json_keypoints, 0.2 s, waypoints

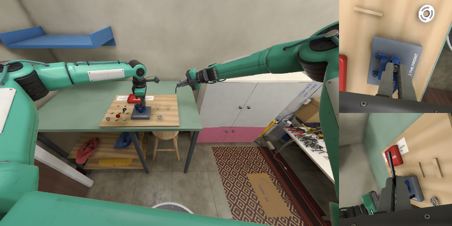R 761 20 178, 21 84 -50, -11 -48 -87, 4. L 647 222 103, 0 0 -100, -99 -15 0, 8. Camera 138 10 536, 71 8 -70, 11 -99 0
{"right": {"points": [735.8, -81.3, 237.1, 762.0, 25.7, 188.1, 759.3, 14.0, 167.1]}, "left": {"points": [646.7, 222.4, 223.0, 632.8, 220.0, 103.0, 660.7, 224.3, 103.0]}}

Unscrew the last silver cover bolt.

{"right": {"points": [735.9, -81.6, 237.1, 761.9, 24.4, 186.3, 759.7, 14.7, 168.9]}, "left": {"points": [647.0, 222.0, 222.8, 639.2, 215.3, 102.8, 654.9, 228.3, 102.8]}}
